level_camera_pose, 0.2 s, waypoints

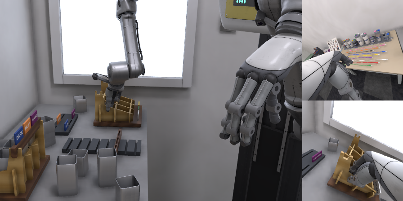R -173 474 1315, -20 98 4, 4 -3 100, 1, tips 17 41 135, 27 58 136, 7 60 135, -11 46 60. L 172 188 469, 0 100 0, 75 0 66, 104, tips 9 10 133, 25 -112 135, 6 -113 135, -11 -113 131. Base. Camera 560, 1 31 95, 100 -4 0
R457619579480598504504497600001t500500500i500500500m500500500r500500500 L543547367500600500575500566104t500500500i500500500m500500500r500500500 B500500500

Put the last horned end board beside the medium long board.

R457618579480598504504497600003t500499500i500502500m500501500r500499501
